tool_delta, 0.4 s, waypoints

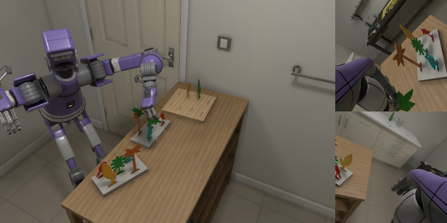R -613 686 832, 0 100 0, 63 0 -78, 96, tips 15 -12 123, 21 106 124, 4 106 125, -13 107 122. L -71 809 1008, 32 94 -9, 28 0 96, 0, tips 16 -39 124, 21 -52 126, 4 -52 125, -12 -49 122. Base. Camera 1042, 0 61 79, 100 0 0

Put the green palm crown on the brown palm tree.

R500500500500500500500 L507415477513498533501t501495499i499505498m500500500r499500499 B500500500
